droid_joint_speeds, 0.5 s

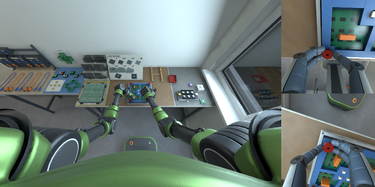R joints -22 16 65 -40 -82 -84, 545 -104 901, 0 2 -100, -39 92 1, 19, tips 0 -20 144, 12 16 146, -12 17 146. L joints -5 15 66 39 -82 85, 545 116 901, 0 2 -100, -6 -100 -2, 17, tips 0 18 145, 12 -16 146, -12 -17 146. Torso joints 827. Base. Head 0 60. Camera 100 0 1815, 50 0 -87, 0 -100 0

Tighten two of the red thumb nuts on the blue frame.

[0.17, 0.41, -0.65, 0.84, -0.70, 1.81, 0.97, 0.000, 0.008, -0.002, 0.000, -0.005, -0.002, 0.000, -0.005, -0.002, -0.18, 0.41, -0.65, -0.84, -0.70, -1.80, 0.98, 0.000, 0.000, 0.000, 0.000, 0.000, 0.000, 0.000, 0.000, 0.000, 0.000, 0.000, 0.000, 0.000, 0.00, 0.00]
